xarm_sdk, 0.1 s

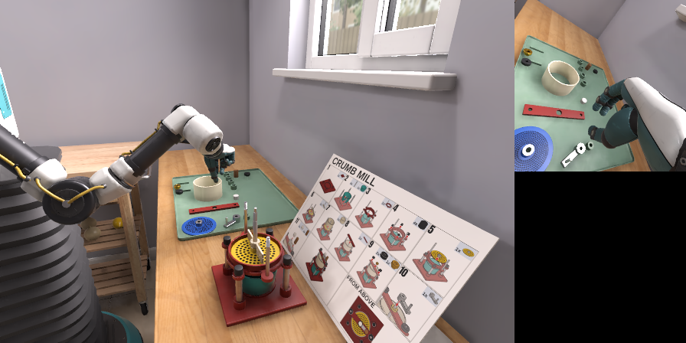R 576 -209 176, 15 22 -96, 57 77 26, 24, tips 15 27 125, 24 66 126, 6 66 126, -10 41 66, -22 39 60. Base. Camera 304 -959 490, 45 82 -36, 88 -48 1
arm.set_servo_cartesian([576.3, -209.5, 176.3, 164.7, -0.6, 143.6])
arm.set_gripper_position(214)
arm.move_thumb(14.8, 27.1, 124.8)
arm.move_index(23.8, 66.3, 125.6)
arm.move_middle(6.5, 66.2, 125.6)
arm.move_ring(-10.2, 40.5, 65.9)
arm.move_little(-21.5, 39.1, 59.9)
base.move(0.0, 0.0, 0.0)

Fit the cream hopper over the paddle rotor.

arm.set_servo_cartesian([581.5, -156.6, 167.1, 163.1, -0.6, 148.7])
arm.move_middle(6.5, 67.0, 125.1)
arm.move_ring(-10.2, 40.6, 66.1)
arm.move_little(-20.9, 39.2, 59.1)
base.move(0.1, -0.1, 0.0)
